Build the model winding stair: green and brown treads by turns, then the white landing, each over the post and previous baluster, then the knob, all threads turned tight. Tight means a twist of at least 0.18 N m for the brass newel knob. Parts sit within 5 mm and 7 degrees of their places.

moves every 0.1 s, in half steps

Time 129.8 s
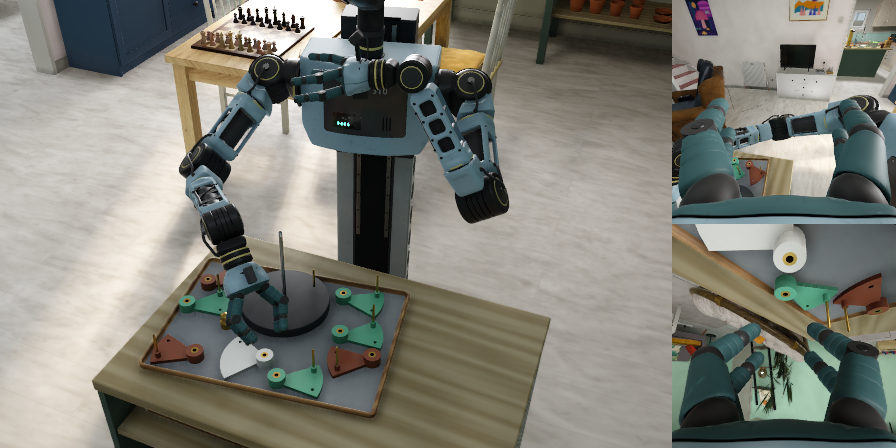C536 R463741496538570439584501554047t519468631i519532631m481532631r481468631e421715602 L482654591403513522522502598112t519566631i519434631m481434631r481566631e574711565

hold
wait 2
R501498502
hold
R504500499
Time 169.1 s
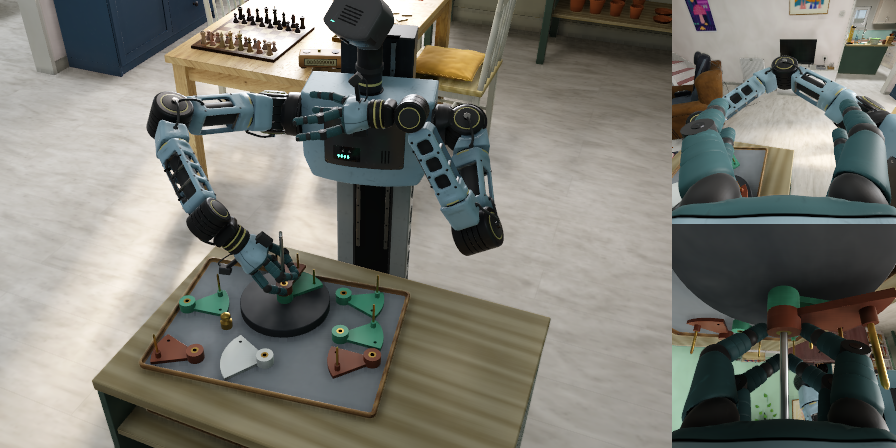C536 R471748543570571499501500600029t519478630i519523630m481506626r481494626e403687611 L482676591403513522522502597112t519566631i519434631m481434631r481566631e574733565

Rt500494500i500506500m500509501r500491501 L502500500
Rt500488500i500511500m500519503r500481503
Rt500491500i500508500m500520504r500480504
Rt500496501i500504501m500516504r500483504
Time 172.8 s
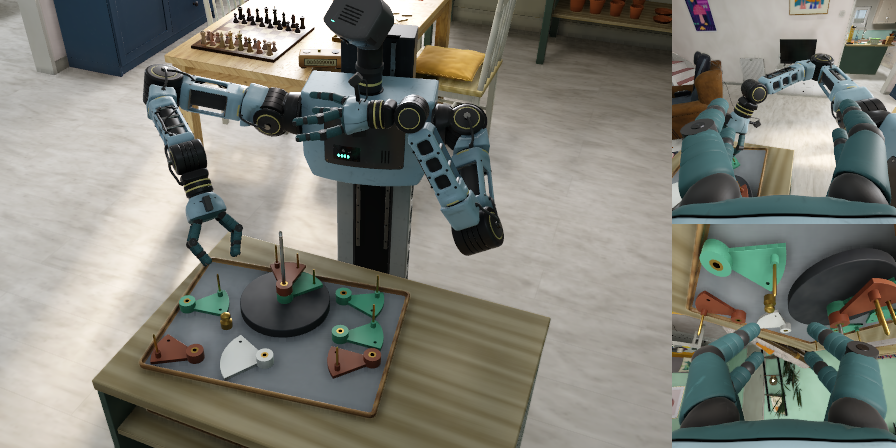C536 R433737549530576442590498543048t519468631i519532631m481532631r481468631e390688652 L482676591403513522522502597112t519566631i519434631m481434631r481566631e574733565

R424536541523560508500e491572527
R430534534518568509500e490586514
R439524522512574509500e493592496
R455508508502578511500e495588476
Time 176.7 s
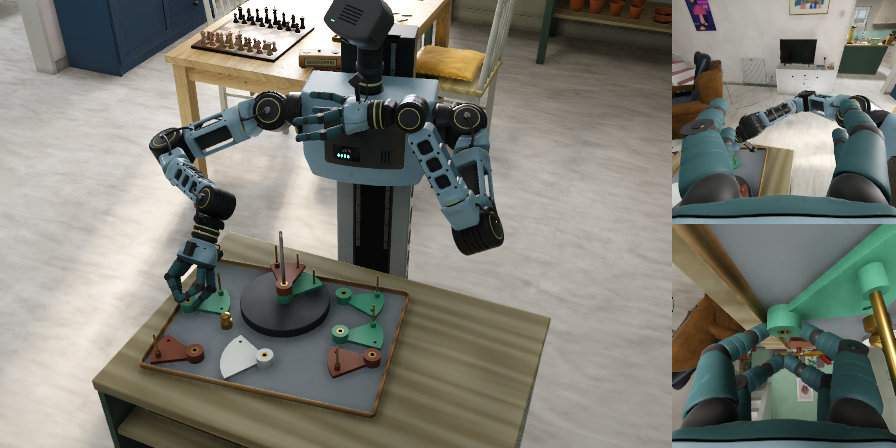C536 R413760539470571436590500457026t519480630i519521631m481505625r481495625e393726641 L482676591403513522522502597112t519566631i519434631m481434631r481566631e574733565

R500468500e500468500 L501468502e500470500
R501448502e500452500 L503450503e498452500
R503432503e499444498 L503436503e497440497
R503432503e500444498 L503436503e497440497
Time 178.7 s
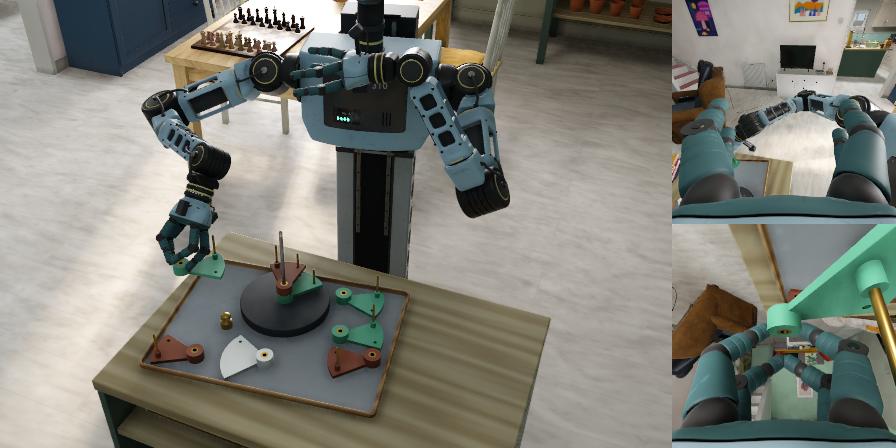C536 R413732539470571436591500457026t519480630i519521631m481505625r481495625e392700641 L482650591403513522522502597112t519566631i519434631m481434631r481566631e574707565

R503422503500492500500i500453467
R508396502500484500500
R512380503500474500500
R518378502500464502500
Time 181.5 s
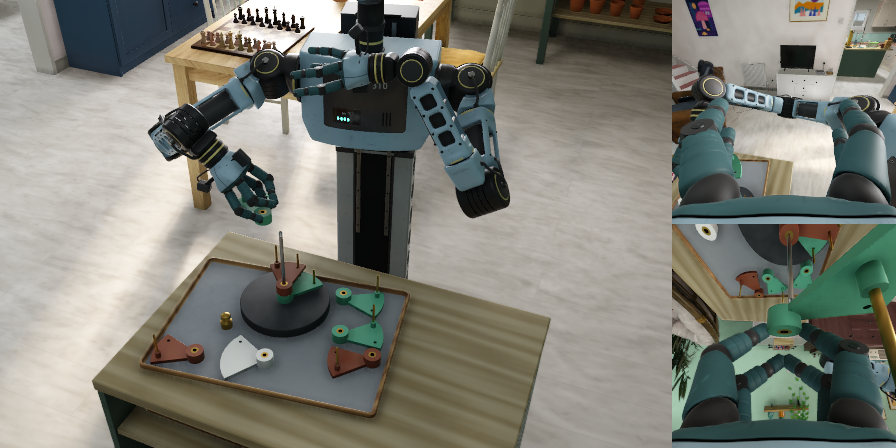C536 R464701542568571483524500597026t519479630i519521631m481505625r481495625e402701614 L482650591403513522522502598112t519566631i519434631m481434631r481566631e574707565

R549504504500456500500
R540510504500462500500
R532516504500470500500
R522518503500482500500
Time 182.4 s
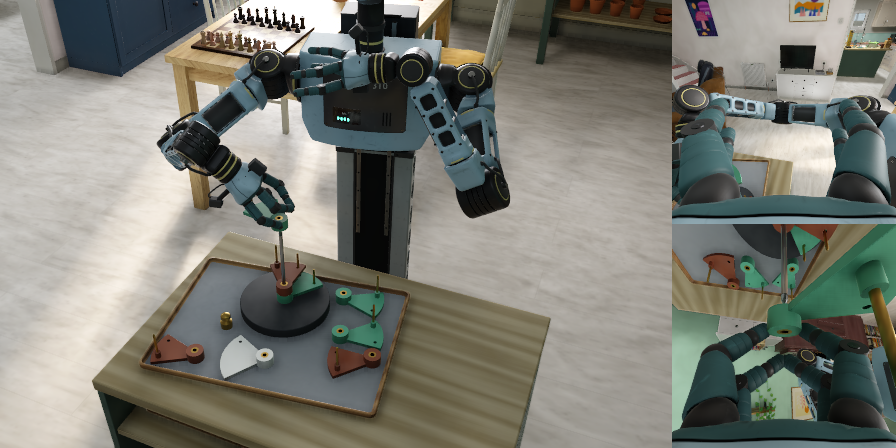C536 R471704542571571500501500600026t519479630i519521631m481505625r481495625e409702606 L482650591403513522522502597112t519566631i519434631m481434631r481566631e574707565

R504502501500500502500
R506508501501500504500
R505514503
R503518503
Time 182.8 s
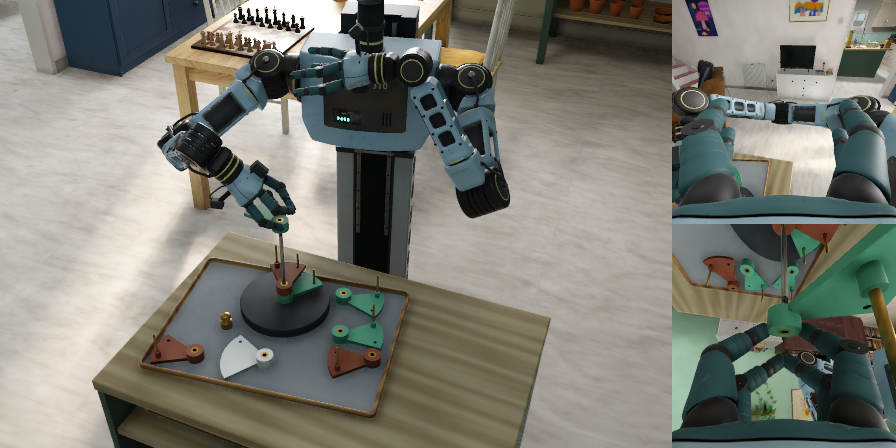C536 R471706542569572500501499600026t519479630i519521631m481505625r481495625e409702606 L482650591403513522522502598112t519566631i519434631m481434631r481566631e574707565

R501520502
R501522502
R501528502e496506507
R501536502
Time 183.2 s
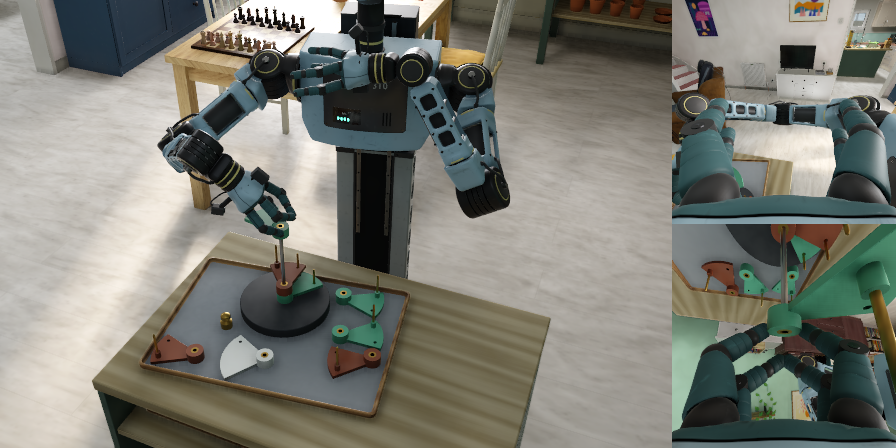C536 R471709542569572500501499600026t519480630i519521631m481505625r481495625e409703607 L482650591403513522522502597112t519566631i519434631m481434631r481566631e574707565

R501552502
R501566502
R501574502
R502576500
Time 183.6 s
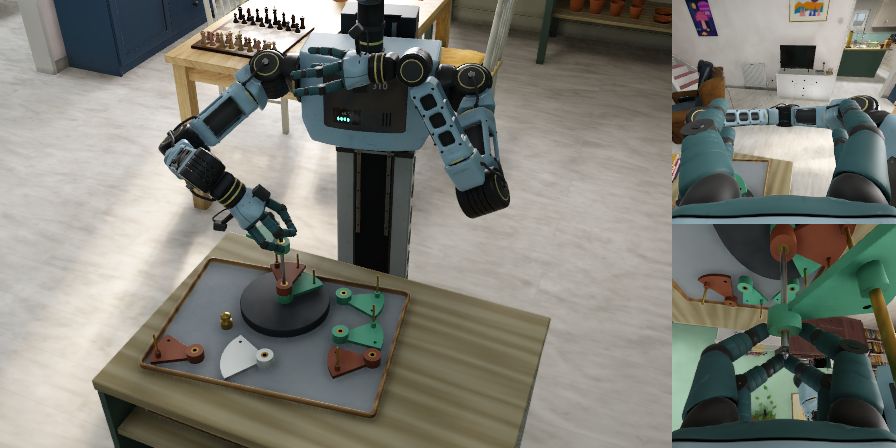C536 R471721543569572500501499600026t519479630i519521631m481505625r481495625e409707610 L482650591403513522522502597112t519566631i519434631m481434631r481566631e574707565

R501564502
R501550502
R501534502
R502526500
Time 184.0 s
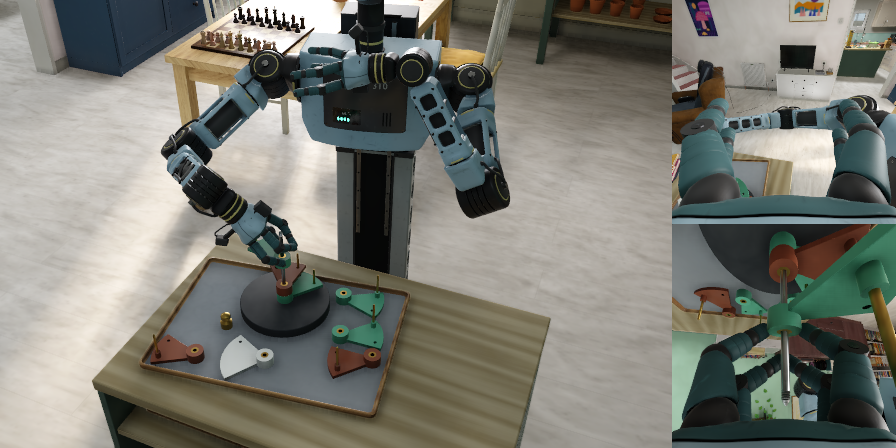C536 R471729543569572500501499600026t519480630i519521631m481505625r481495625e409710612 L482650591403513522522502597112t519566631i519434631m481434631r481566631e574707565

R502524500
R501526502
R501534502
R501542502
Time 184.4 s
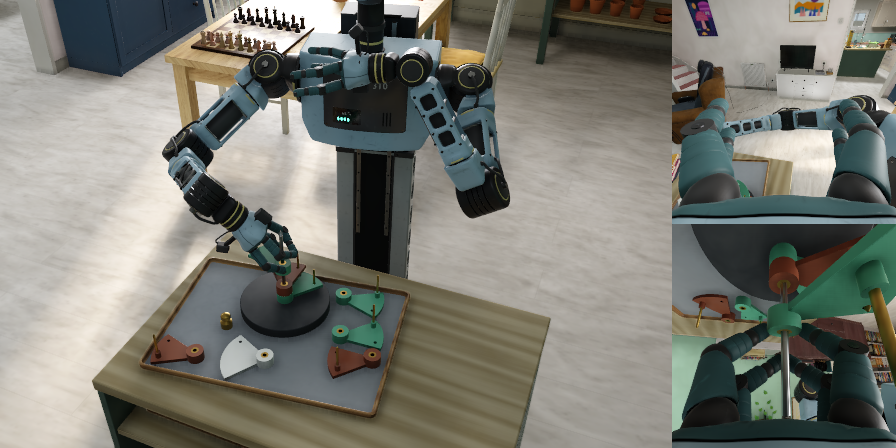C536 R471733542569572500501499600026t519480630i519521631m481505625r481495625e409712613 L482650591403513522522502597112t519566631i519434631m481434631r481566631e574707565

R502546500
R501546502
R501536502
R501526502
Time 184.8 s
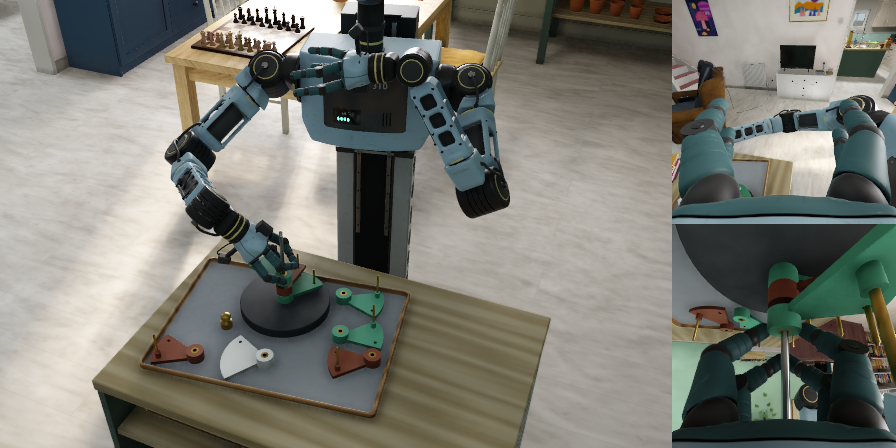C536 R471742542570572500501499600026t519480630i519521631m481505625r481495625e410714614 L482650591403513522522502598112t519566631i519434631m481434631r481566631e574707565

R502514500
hold
Rt500531485i500452465
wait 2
Rt500517494i500472487m500485491r500516491
Rt500501500i500501500m500501500r500501500
Rt500498500i500502500m500502500r500498500
R501500502t500496500i500504500m500504500r500496500
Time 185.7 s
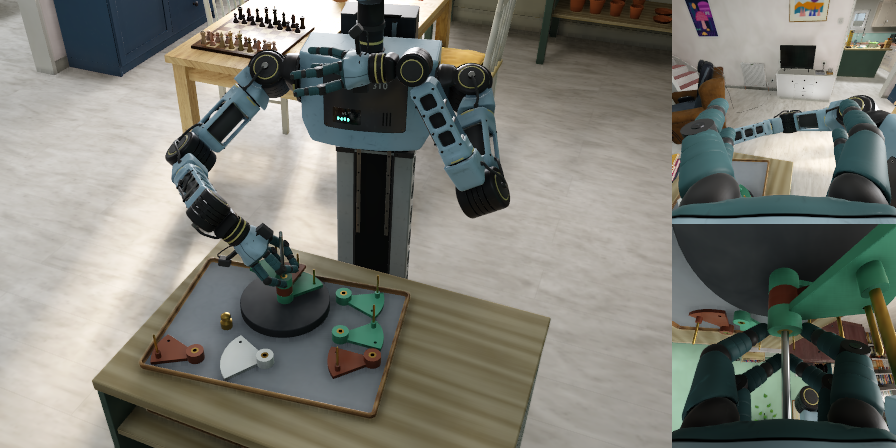C536 R471743542569572500501499600029t519478630i519523631m481506626r481494626e410715615 L482650591403513522522502597112t519566631i519434631m481434631r481566631e574707565

Rt500489500i500509500m500516502r500484502
Rt500487501i500511500m500519504r500480504
Rt500493501i500506500m500519504r500481504
Rt500499500i500502500m500513503r500487503
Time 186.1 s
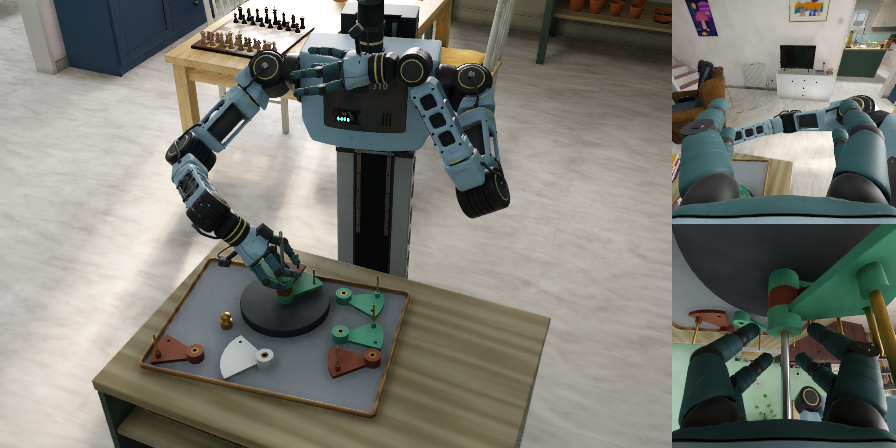C536 R471743542569572500501499600049t519467631i519532631m481521628r481479629e410715615 L482650591403513522522502598112t519566631i519434631m481434631r481566631e574707565

Rt500502500m500508502r500492502
hold
R501492502
R501482502m500502500
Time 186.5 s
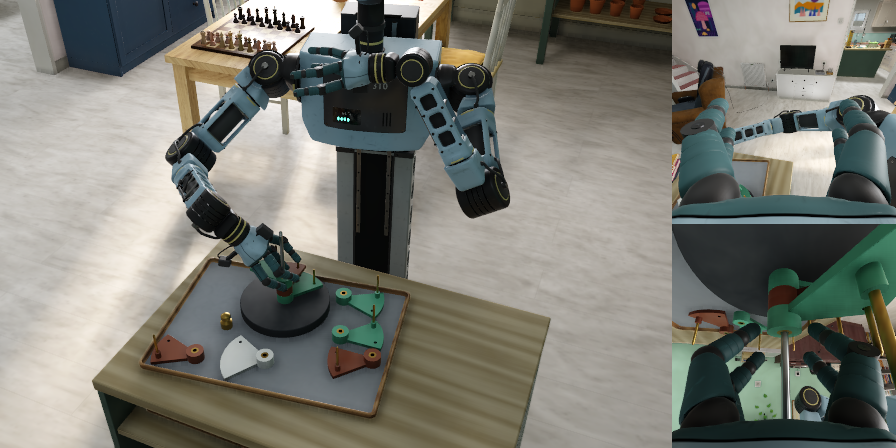C536 R471743542569572500501499600048t519468631i519533631m481531631r481469631e410715615 L482650591403513522522502597112t519566631i519434631m481434631r481566631e574707565

R501460502r500499500
R500432500500502500500m500501500
R494404499500508500500e486466488
R487382495500518500500e480456489
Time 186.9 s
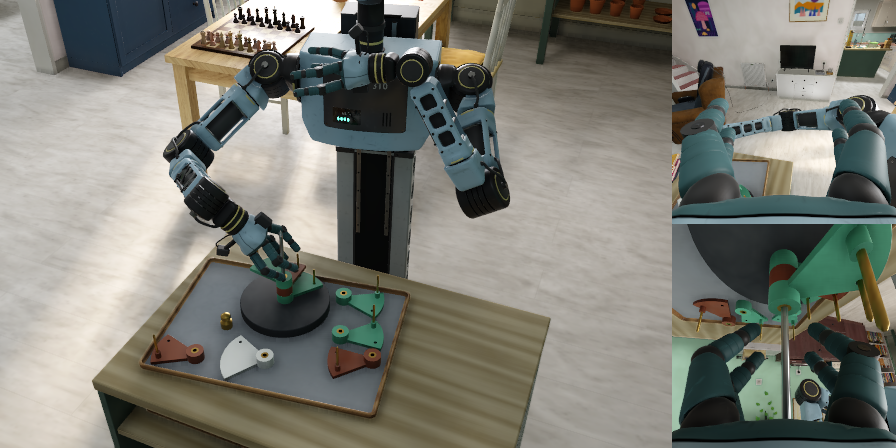C536 R471734542569572499502499600048t519468631i519533631m481532631r481468631e409712613 L482650591403513522522502597112t519566631i519434631m481434631r481566631e574707565

R477376492500528500500 L502498500502500500500t500488500i500512500m500512500r500488500
R470384489500538498500 L505498497505500503500
R464408487499544498500 L506496491511502505500t500489500i500511500m500511500r500489500
R461436484499548498500 L510496484518502509500t500489499i500510499m500511499r500490499
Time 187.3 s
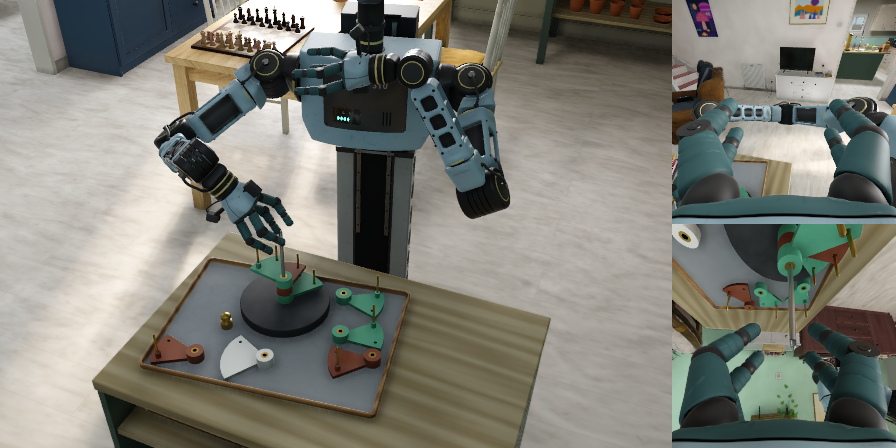C536 R466715540568572486521499598048t519468631i519533631m481532631r481468631e405705614 L482650590403511522522500597093t519554631i519445631m481445631r481555631e574708566

R459464484499550498500 L514494477528502513500t500489500i500511500m500511500r500489500
R459482484500550500500 L517492471536504515500t500489500i500511500m500511500r500489500
R461492484500550500500 L518490467541504518500t500488500i500512500m500512500r500488500
R461496484498550500500 L519490465543504519500t500488500i500511500m500511500r500489500
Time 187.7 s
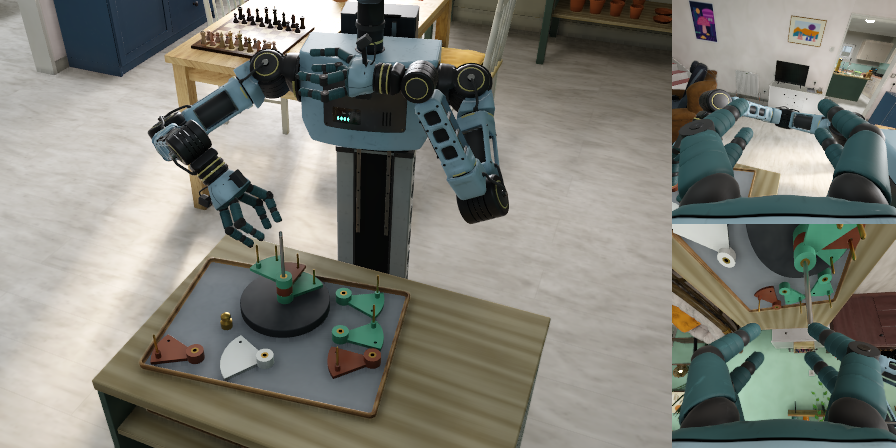C536 R459710536561572467548499588048t519468631i519533631m481532631r481468631e400703619 L484649586403499525525484595068t519541631i519457631m481457631r481543631e575715570

R459498484498550500500 L519490463543504519500t500495500i500511500m500511500r500489500
R457498483498550500500 L519490463543504519500t500495500i500505500m500505500r500495500
R459500484498550500500 L519488465544504521500i500505500m500505500r500495500
R459500484498550500500 L519490465544504521500t500493499i500508499m500508499r500492499
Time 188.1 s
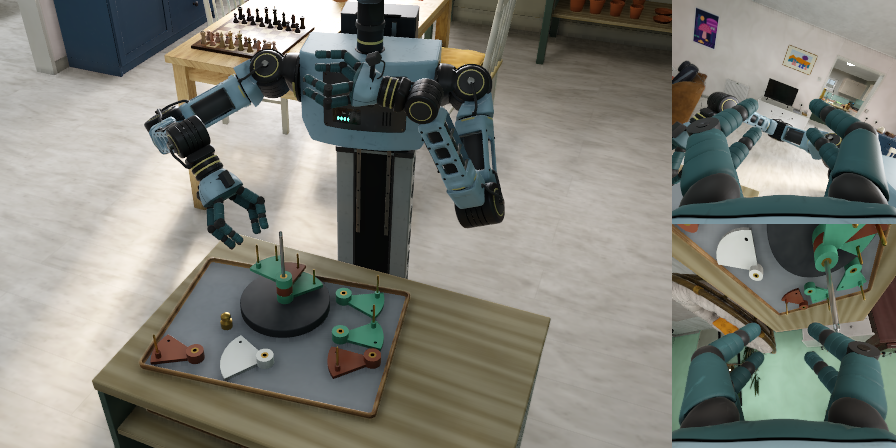C536 R452710533552571452568500573048t519468631i519533631m481532631r481468631e397702625 L487647580404485526529466590052t519534631i519465631m481466631r481535631e575723575

R459502484498550500500 L521490466544504521500t500499500i500501500m500501500r500499500e484544541
R459510484500552500500 L521490466543506519500i500501500m500500499r500499500e482540541
R459528484500552500500 L521488466543506519500i500498500m500498500r500502500e482534539
R459552484500552500500 L519490465543504519500e485530537
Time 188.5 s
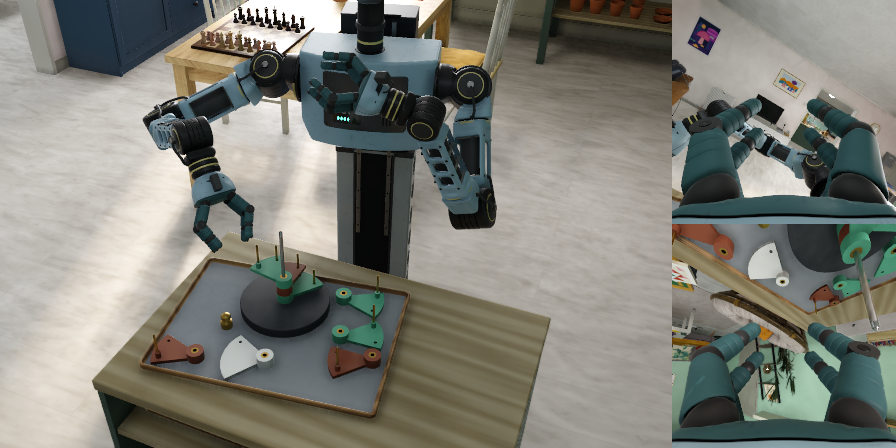C536 R444712530534571438588499547048t519468631i519533631m481532631r481468631e396701628 L490645574408466522538447576047t519532631i519469631m481468631r481531631e573730582

R460574486498548501500 L518490467541504518500
R464590487498544501500 L517490471537504517500
R471588491500536502500 L514492477531502516500
R481570495500526500500 L510494484522502511500
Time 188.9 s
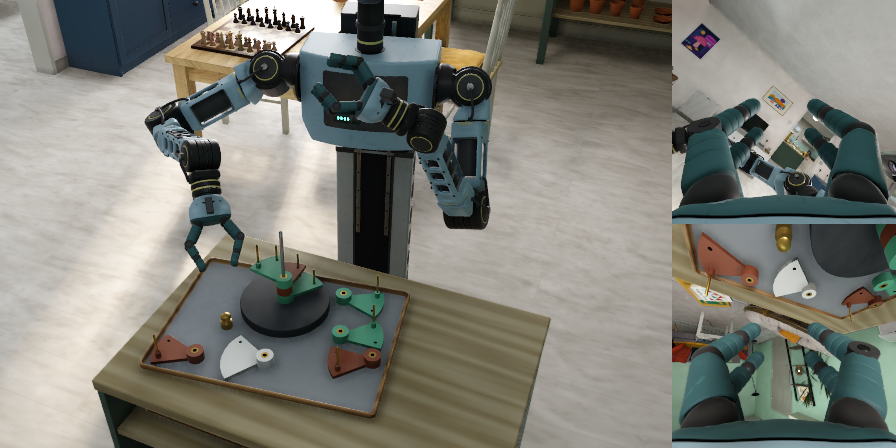C536 R437725527516571431597500523048t519468631i519533631m481532631r481468631e396704632 L493643568413453515545436562048t519532631i519468631m481468631r481532631e570734587

R490544498500516500500 L506496491515500508500
R496522501
L504498501
L503498503500500500500
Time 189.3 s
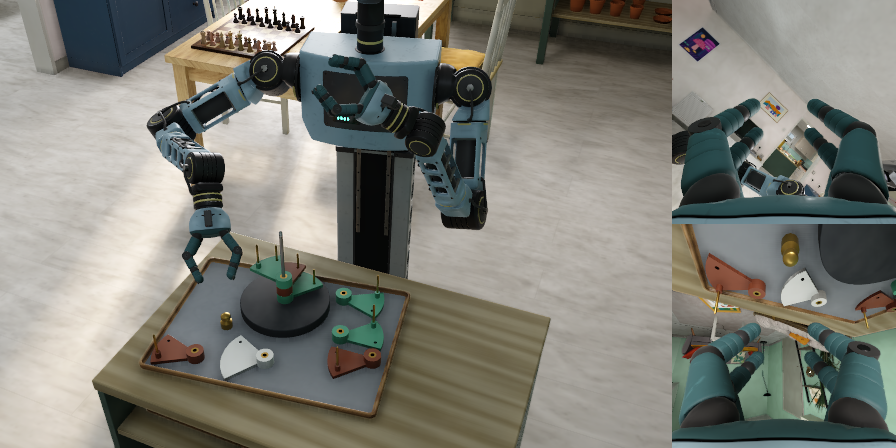C536 R435731526512571430599500516048t519468631i519533631m481532631r481468631e397706633 L493643567414450512547434558048t519532631i519468631m481468631r481532631e570735589

hold
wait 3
L505498503
hold
L505498503
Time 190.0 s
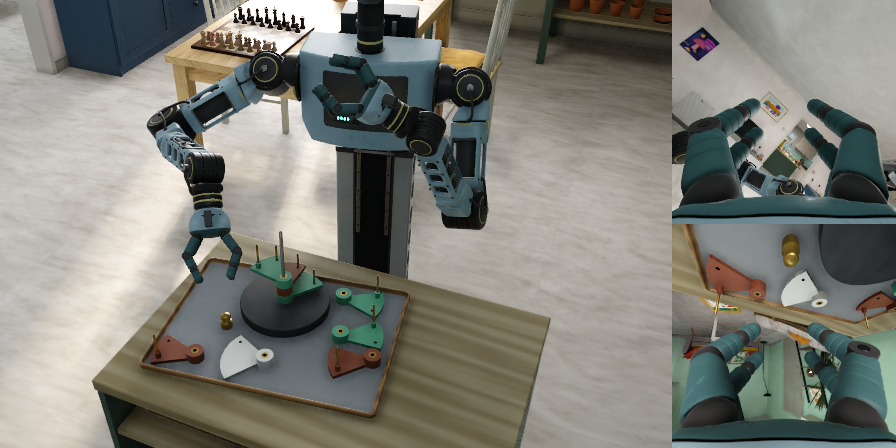C536 R435731526512571430599500516048t519468631i519533631m481532631r481468631e397706633 L494642567414450512547434558048t519532631i519468631m481468631r481532631e570735588

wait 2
L503498503
L506494501505504505500e502500499
L511486498512508511500e509498496
L517476490524516518500e518496494
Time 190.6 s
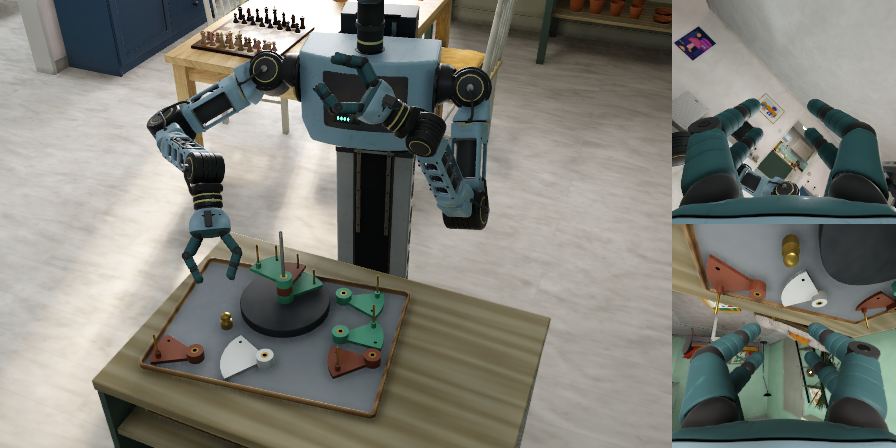C536 R435731526512571430599500516048t519468631i519533631m481532631r481468631e397706633 L494641567416446512551433554048t519532631i519468631m481468631r481532631e571735588

L525470475539520526500e527494492
L530468452554524534500e535492490
L536474420571524538500e542492490
L535492381590520536500e548488489
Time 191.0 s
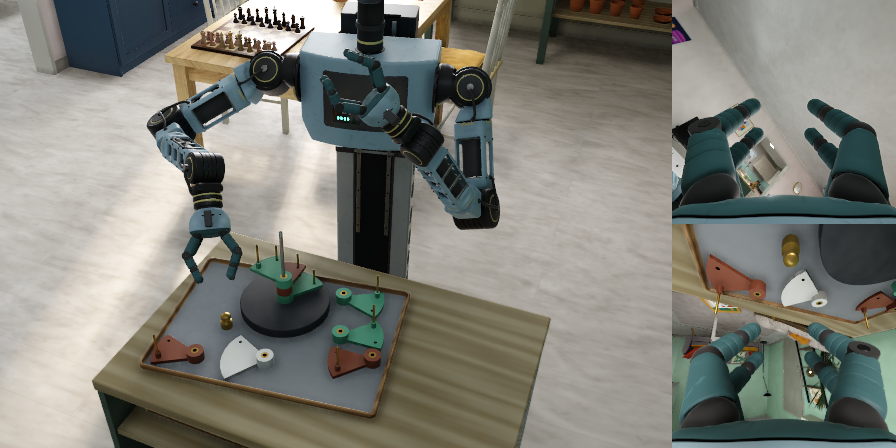C536 R435731526512571430599500516048t519468631i519533631m481532631r481468631e397706633 L499636558429429503569432525048t519532631i519468631m481468631r481532631e576733586

L530522341609514533500e552486488
L522568306626508524500
L515626285641500512500e560480490
L511686285650492499500e564476491
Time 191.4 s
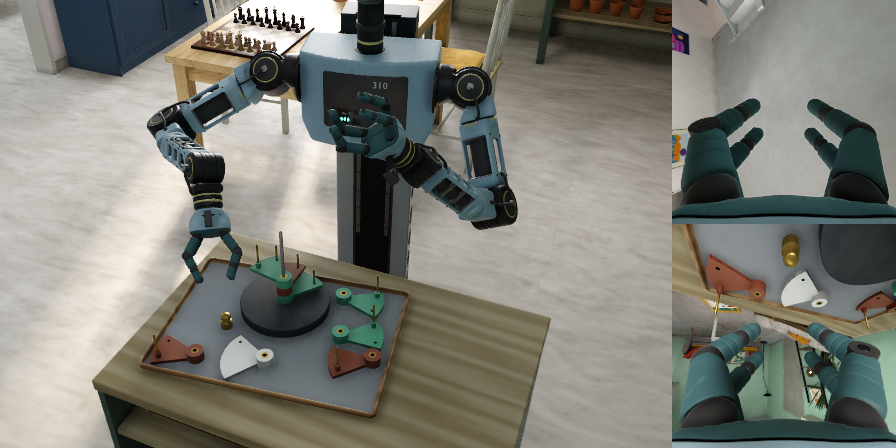C536 R435731526512571430599500516048t519468631i519533631m481532631r481468631e397706633 L503647525438434457578443475048t519532631i519468631m481468631r481532631e585731585

L512742305654488484500e568472492
L521784347655484472500e565470493
L535802397649486462500e561468494
L551800453640488456500e557468495
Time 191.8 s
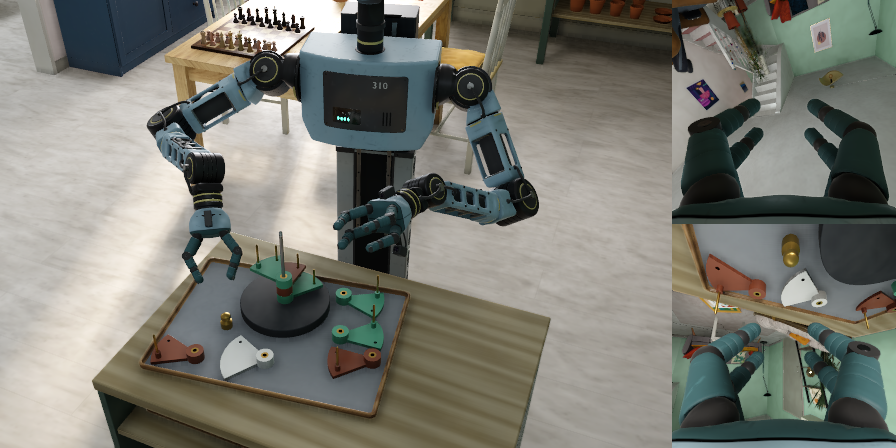C536 R435731526512571430599500516048t519468631i519533631m481532631r481468631e397706633 L507694499439499421575469442048t519532631i519468631m481468631r481532631e595727584

L560774498628492455500
L566734533613494457500
L564684550595496463500
L555634554573498472500
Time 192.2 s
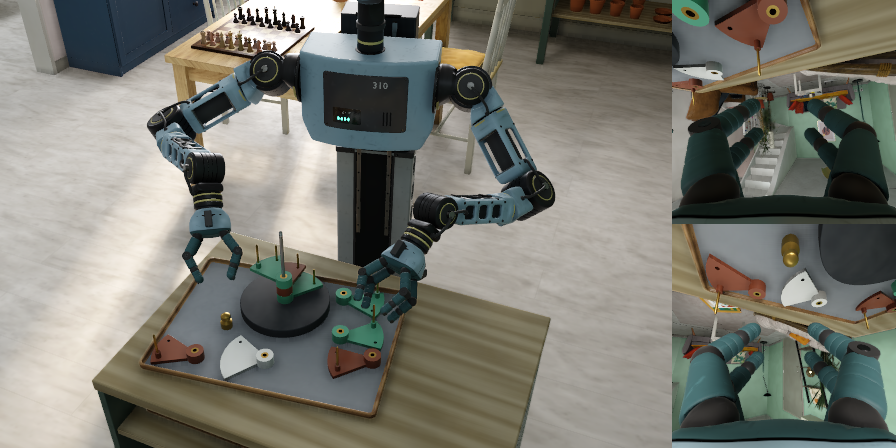C536 R435731526512571430599500516048t519468631i519533631m481532631r481468631e397706633 L517733504448557437573493432048t519532631i519468631m481468631r481532631e603722584

L539588544550500479500
L522548528530502489500
hold
hold
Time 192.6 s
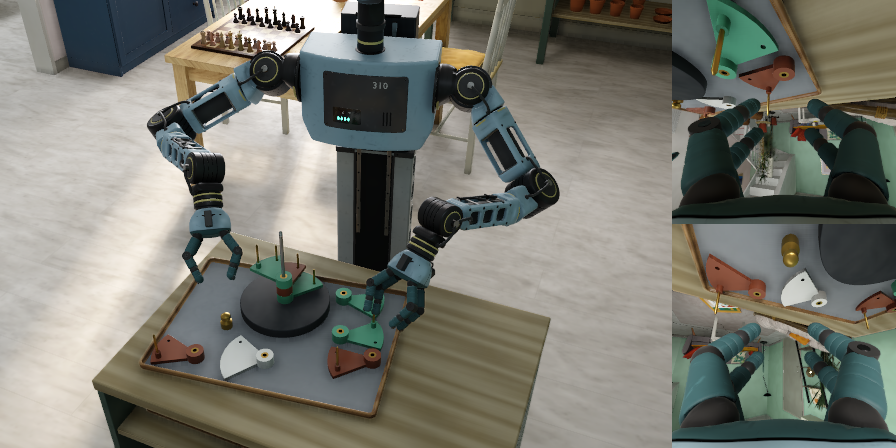C536 R435731526512571430599500516048t519468631i519533631m481532631r481468631e397706633 L521742508451570448573500431048t519532631i519468631m481468631r481532631e605721584

hold
L501498502
hold
L500500500
L493504494
L483512486
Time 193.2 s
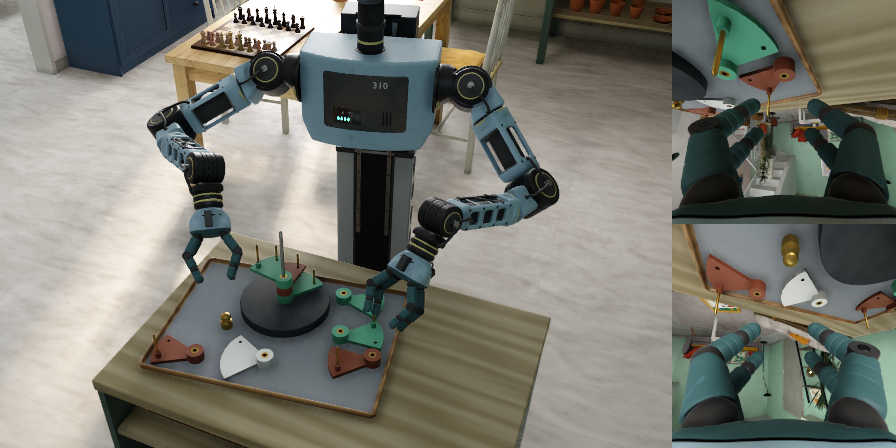C536 R435731526512571430599500516048t519468631i519533631m481532631r481468631e397706633 L521742508451571449573500431048t519532631i519468631m481468631r481532631e605721584

L470526470500498500500
L462540462
L464554462
L472562471
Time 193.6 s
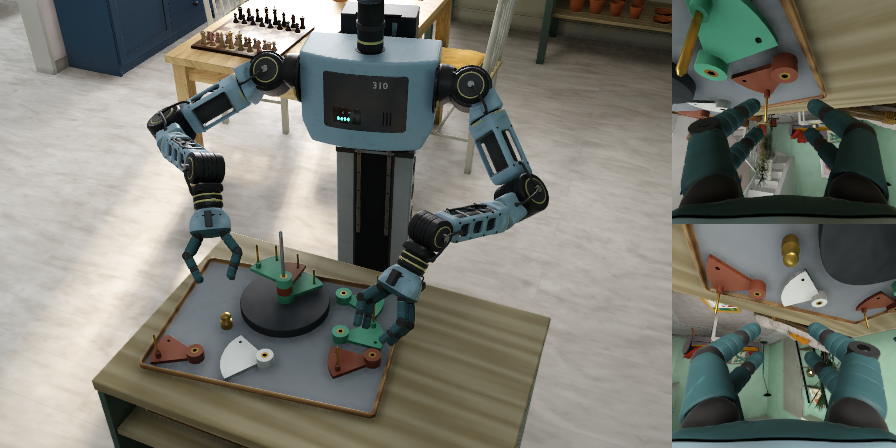C536 R435731526512571430599500516048t519468631i519533631m481532631r481468631e397706633 L515748502452571449573500432048t519532631i519468631m481468631r481532631e598722581

L483560484
L493554494t500493500i500507500m500507500r500493500
L498542500t500488500i500512500m500512500r500488500
L501528502t500488500i500512500m500512500r500488500
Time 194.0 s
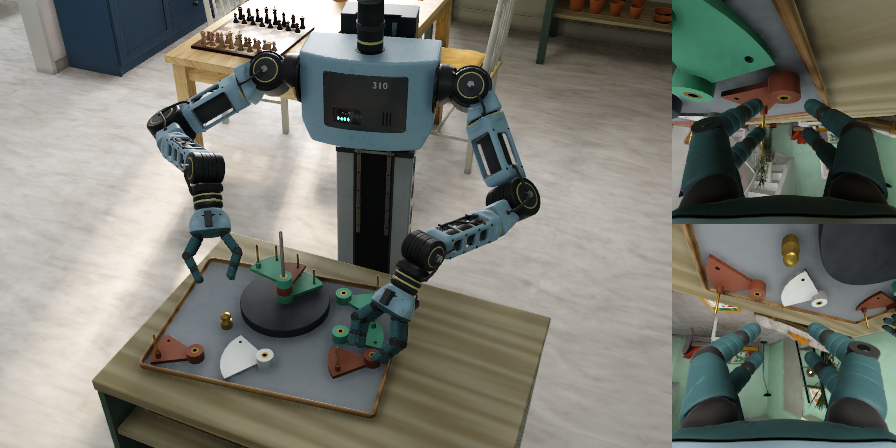C536 R435731526512571430599500516048t519468631i519533631m481532631r481468631e396706633 L513757500452571448573500432038t519526631i519472631m481473631r481528631e595725582

L501516502t500496499i500506499m500506499r500494499
Lt500487495i500521492m500521492r500479492
Lt500476489i500536481m500534482r500466482
Lt500470485i500543473m500538475r500461475
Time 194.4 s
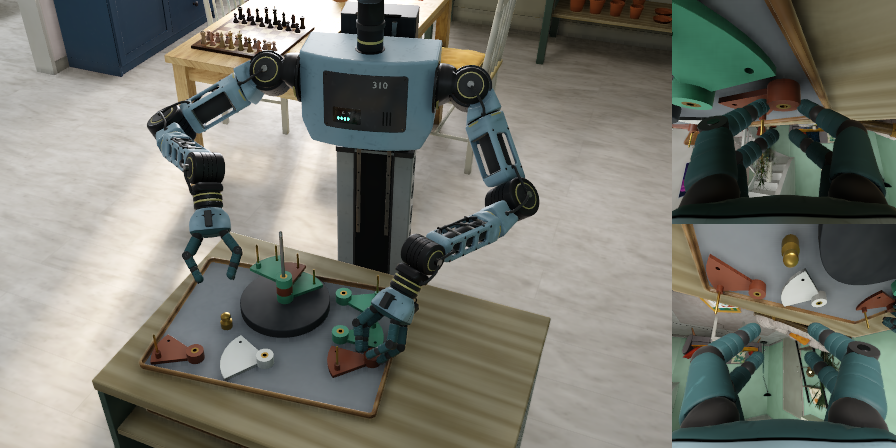C536 R435731526512571430599500516048t519468631i519533631m481532631r481468631e397706633 L513759500452571448573500432027t518521630i519478630m481493625r481507625e595725582

Lt500470484i500544471m500526481r500473481
Lt500467483i500547469m500527480r500473480
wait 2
L501492502
L501478502
L496450507
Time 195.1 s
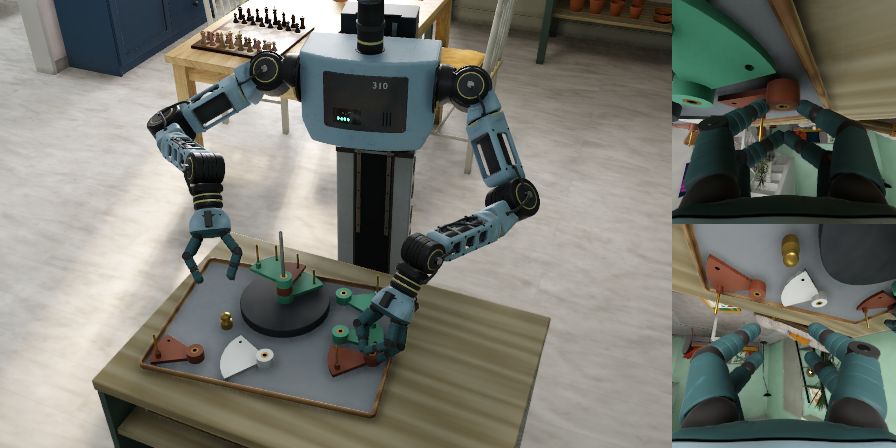C536 R435731526512571430599500516048t519468631i519533631m481532631r481468631e397706633 L513758500452571448573500432025t518520630i519478630m481495625r481505625e595725582

L488424514t500473487i500542475m500521486r500478486
R501498502 L473404526t500478491i500535483m500514492r500485492
L460392538t500483495i500528489m500508497r500492497
L447390549t501480493i500533485m500513494r500487493
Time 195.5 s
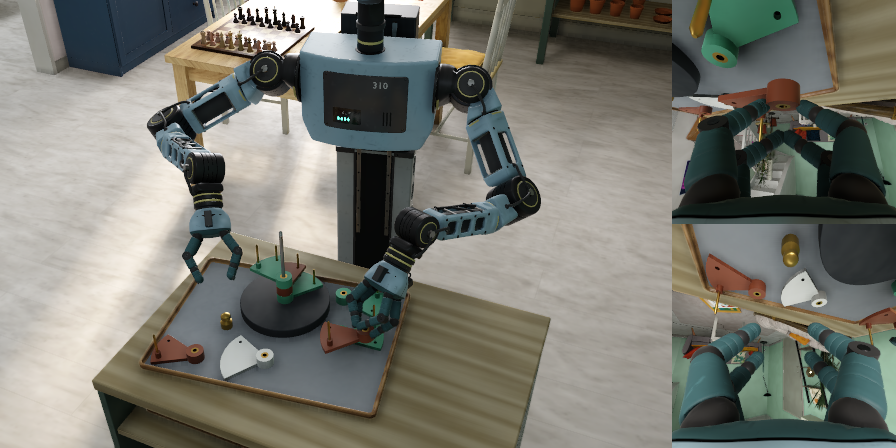C536 R435731526512571430599500516048t519468631i519533631m481532631r481468631e397706633 L508743504452571448573500432026t518520630i519478631m481494626r481506626e594722579

L439390555t501476491i500537481m500517490r500483490
L434394558t500473488i500541477m500521486r500478486
L434396562t500470485i500544472m500525482r500475482
L434398562500504500500t500468482i500547467m500528478r500472478
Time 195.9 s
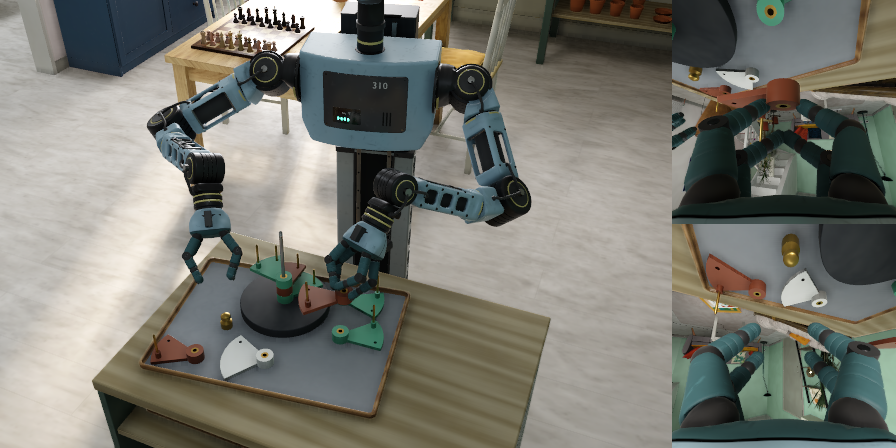C536 R435731526512571430599500516048t519468631i519533631m481532631r481468631e397706633 L498725513452571448573500432026t519520630i519478631m481495626r481505626e588719574

L434400562500506500500
L431402564500512500500t500468483
L429404565500516500500
L425412570500526500500
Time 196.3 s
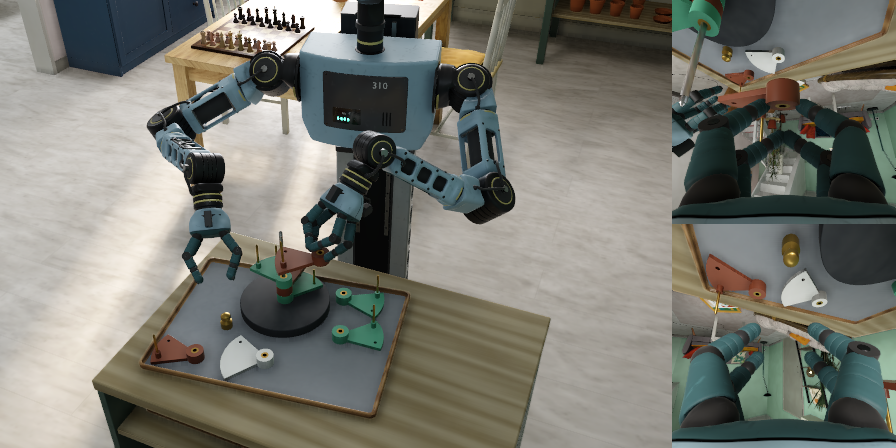C536 R435731526512571430599500516048t519468631i519533631m481532631r481468631e397706633 L486710524449571451569500427025t519519630i519478631m481495625r481505626e577713568

L420424573500534500500
L420448575501540502500
L420470573501542502500e443488498
L433492564500536502500
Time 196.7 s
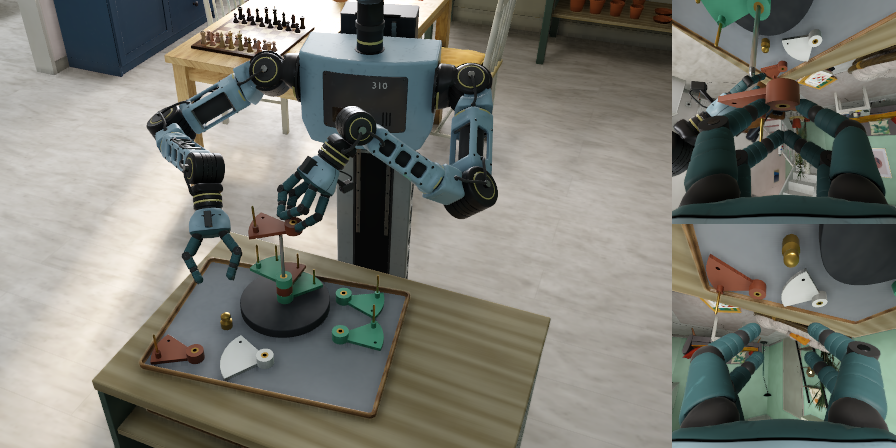C536 R435731526512571430599500516048t519468631i519533631m481532631r481468631e397706633 L472702536440571464552500414025t519519630i519478631m481495625r481505626e567708566

L447508551500528502500
L467516535500518500500
L485516521500512500500
L496510509
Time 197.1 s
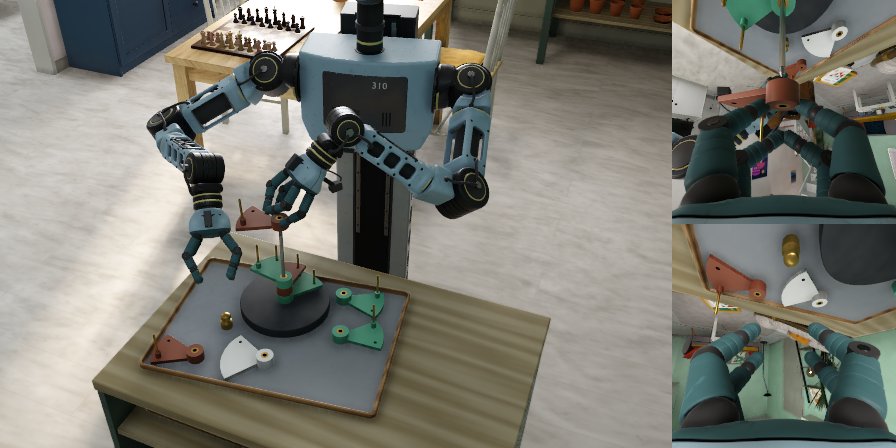C536 R435731526512571430599500516048t519468631i519533631m481532631r481468631e397707633 L466704541436571470543500410025t519519630i519478631m481495625r481505626e563709567

hold
hold
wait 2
L503498503499500504500
L505500503499500506500
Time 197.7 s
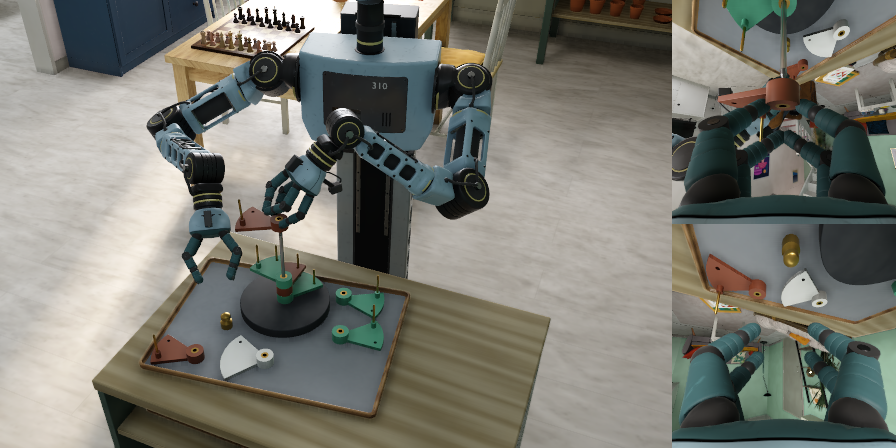C536 R435731526512571430599500516048t519468631i519533631m481532631r481468631e397707633 L466704541436571471541500409025t519519630i519478631m481495625r481505626e563709567

L506506501498500508500
L506512501498502508500
L506518501
L503520503
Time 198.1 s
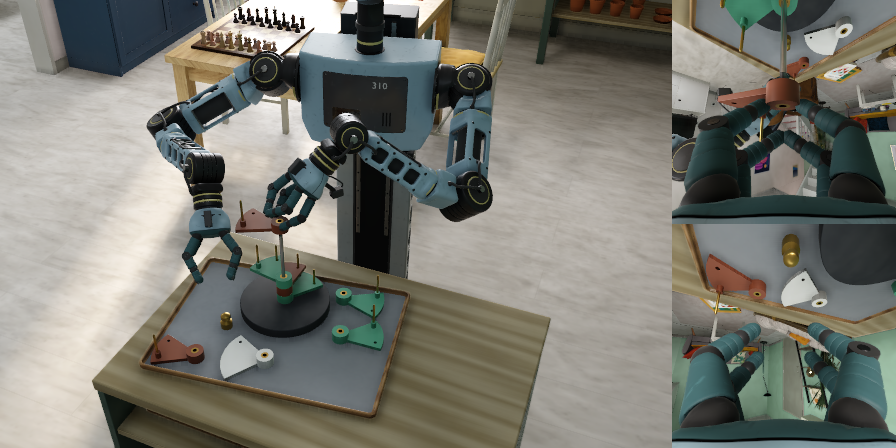C536 R435731526512571430599500516048t519468631i519533631m481532631r481468631e397707633 L466706541433568470541501409025t519519630i519478631m481495625r481505626e565712568

L503522503
L503528503
L503540503
L504552501
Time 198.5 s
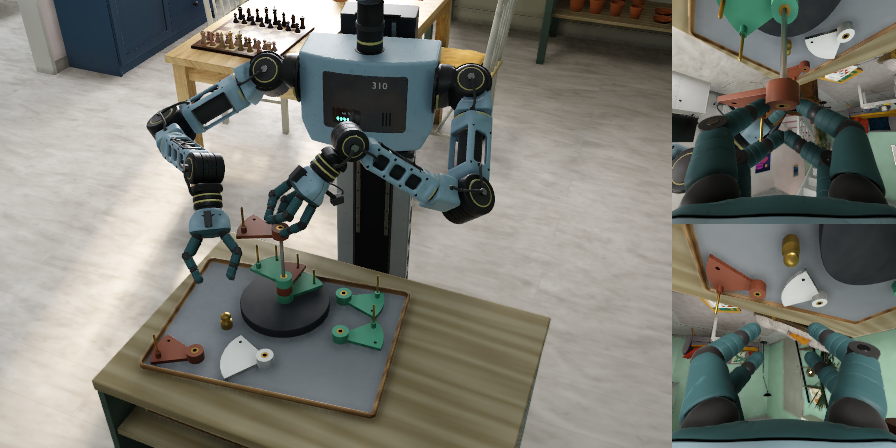C536 R435731526512571430599500516048t519468631i519533631m481532631r481468631e397707633 L466711541432568471541501409025t519519630i519478631m481495625r481505626e567715569

L504560501
L501558502
L501552502
L502550500
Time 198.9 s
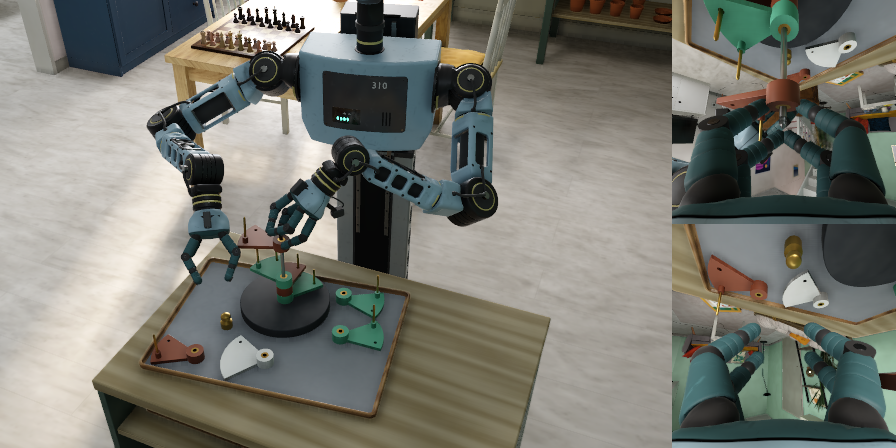C536 R435732526512570430599500517044t519468631i519529631m481532631r481468631e396707633 L466719542432568471540501409025t519520630i519478630m481495625r481505626e569718572

Ri500504500 L502536500
L504524501
Ri500501500 L501524502
L502526500
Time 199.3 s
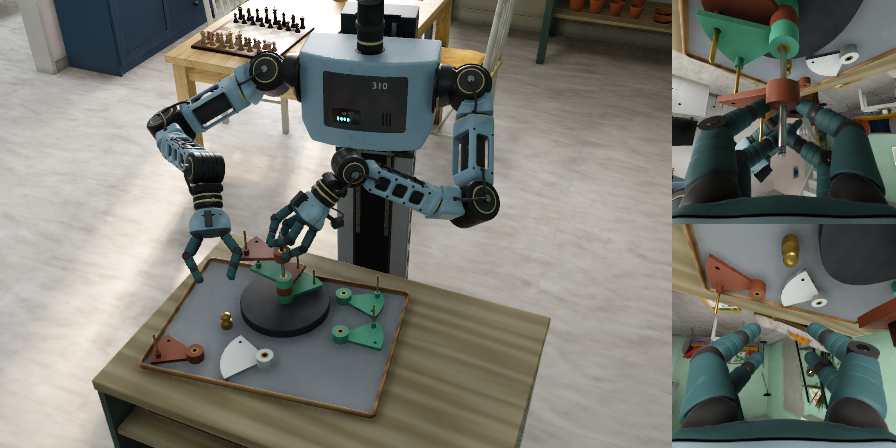C536 R435731526512571430599500516048t519468631i519532631m481532631r481468631e397707633 L466725541432568471540501409025t519520630i519478630m481495625r481505626e571721573

L504534501
L504542501
L504546501
L501542502
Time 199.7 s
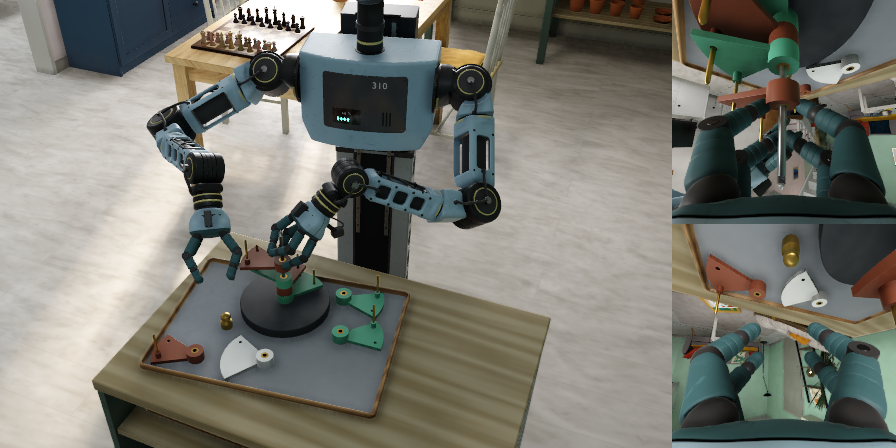C536 R435731526512571430599500516048t519468631i519532631m481532631r481468631e397707633 L466732541432568471541501409025t519520630i519478631m481495625r481505626e572723575

L503534503
L501524502
hold
hold
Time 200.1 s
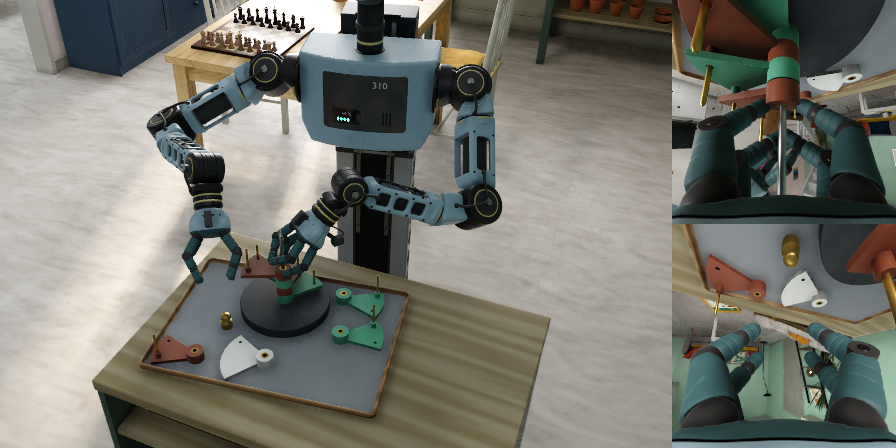C536 R435731526512571430599500516048t519468631i519532631m481532631r481468631e397707633 L466737541432568471541501409025t519520630i519478630m481495625r481505626e573725576

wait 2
Lt500483494i501528488m500515491r500485491
Lt500501500i500501500m500501500r500501500
Lt500502500i500498500m500498500r500502500
L504500501t500504500i500496500m500496500r500504500
Lt500510500i500490499m500484502r500515502
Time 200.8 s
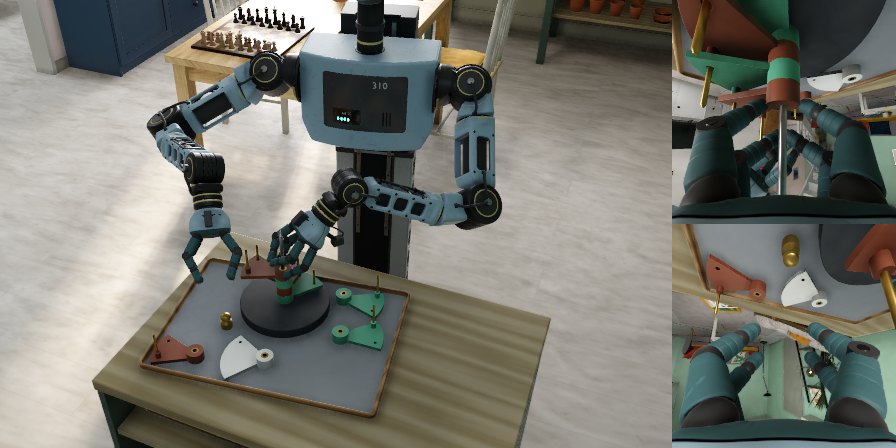C536 R435731526512571430599500516048t519468631i519532631m481532631r481468631e397707633 L466737541432568471541501409031t519522630i519475631m481493626r481508626e573725577

Lt500513500i500488500m500480504r500519504
Lt500507500i500493500m500481504r500519504
Li500499501m500487503r500513503
Li500502500m500492501r500508501
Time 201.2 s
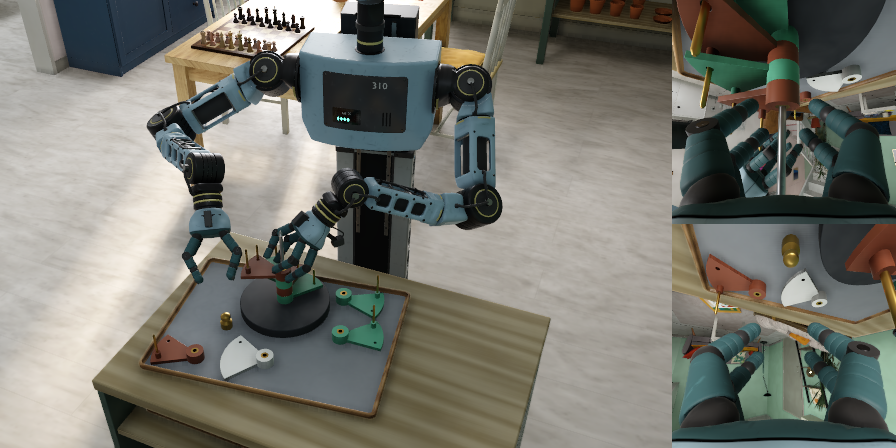C536 R435731526512571430599500516048t519468631i519532631m481532631r481468631e397707633 L466737541432568471541501409050t519533630i519466631m481473630r481527630e573725577

Lt500499501m500495501
L507492504
L515484508
L532468514
